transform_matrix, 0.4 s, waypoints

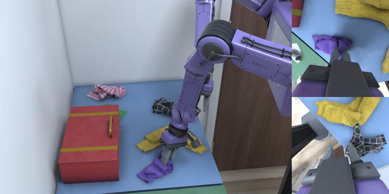R 353 -107 119, 0 -1 -100, 96 -28 0, 48. L 467 116 24, 25 20 -95, -74 -59 -33, 15. Base. Camera 435 950 890, 10 -82 -57, -99 -11 -2
right matrix: 0.280 0.960 -0.001 0.353 0.960 -0.280 -0.006 -0.107 -0.006 0.001 -1.000 0.119; gripper: 0.048
left matrix: 0.627 -0.736 0.254 0.467 -0.779 -0.593 0.204 0.116 0.001 -0.326 -0.945 0.024; gripper: 0.015
base: 0.000 0.000 0.000

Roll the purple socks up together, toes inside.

right matrix: 0.280 0.960 -0.002 0.354 0.960 -0.280 -0.006 -0.107 -0.006 -0.001 -1.000 0.119
left matrix: 0.628 -0.768 0.125 0.475 -0.778 -0.619 0.103 0.123 -0.001 -0.162 -0.987 0.027; gripper: 0.005
